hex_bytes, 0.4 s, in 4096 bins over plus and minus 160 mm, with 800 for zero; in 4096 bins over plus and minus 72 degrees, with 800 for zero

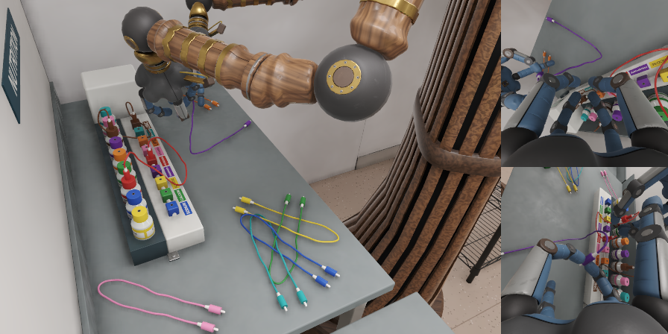R -154 521 1006, 0 64 -77, -100 0 0, 6, tips 0 -12 161, 129 0 171, 0 14 161, -117 0 176. L -189 503 870, 4 87 49, 51 40 -76, 28, tips 0 24 179, 24 0 179, 0 -24 179, -24 0 179. Base. Camera 1562, 0 63 78, 100 -1 0

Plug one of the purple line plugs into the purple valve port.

7F67FE801800800800FFF800800800800800800800800800800800800B5159099692983662FDA8800800800800800800800800800800800800800800800
